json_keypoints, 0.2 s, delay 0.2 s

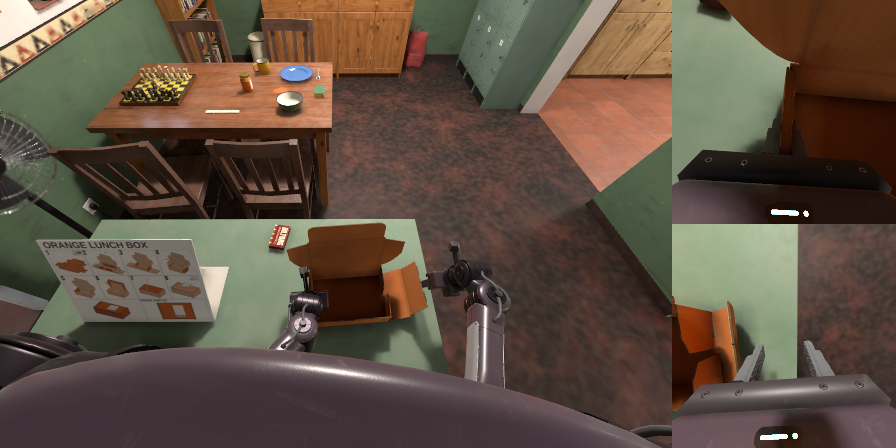R 460 -261 75, 23 14 -96, 21 -97 -9, 56. L 393 127 21, 46 11 -88, 21 -98 -1, 9. Base. Camera 124 7 851, 56 8 -83, 13 -99 0
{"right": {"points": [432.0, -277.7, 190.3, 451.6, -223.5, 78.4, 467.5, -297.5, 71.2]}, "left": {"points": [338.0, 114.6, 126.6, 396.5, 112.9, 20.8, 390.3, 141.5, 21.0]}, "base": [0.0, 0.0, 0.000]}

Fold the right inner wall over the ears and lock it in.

{"right": {"points": [416.4, -204.1, 213.1, 436.4, -150.3, 101.0, 452.4, -224.3, 94.1]}, "left": {"points": [335.3, 114.1, 121.2, 396.4, 114.9, 17.2, 390.9, 139.8, 17.3]}, "base": [0.0, -0.1, 0.000]}
